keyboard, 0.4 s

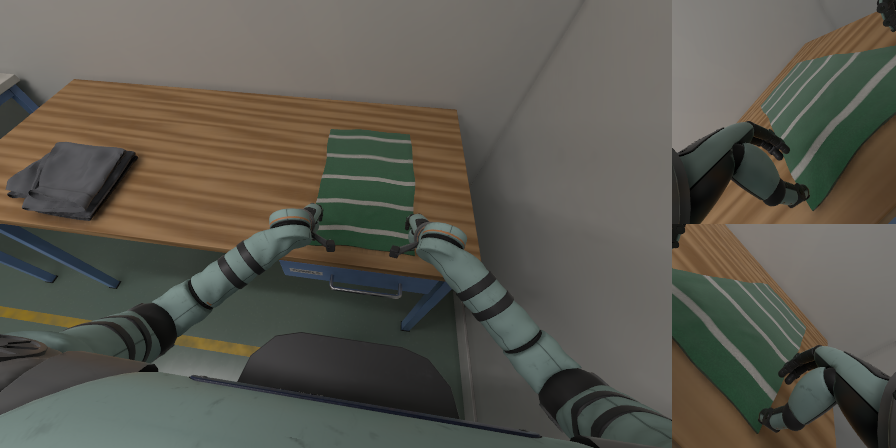R 188 608 354, -1 100 10, 10 -9 99, 45, tips 13 11 104, 18 68 105, 3 68 105. L -56 607 384, 2 99 10, -18 10 -98, 45, tips 13 -11 105, 18 -68 105, 4 -68 105. Base. Head 8 55. Camera 1471, 0 84 55, 100 0 0

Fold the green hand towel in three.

R> f13 s4 l1 L> f13 s5 j1 x1
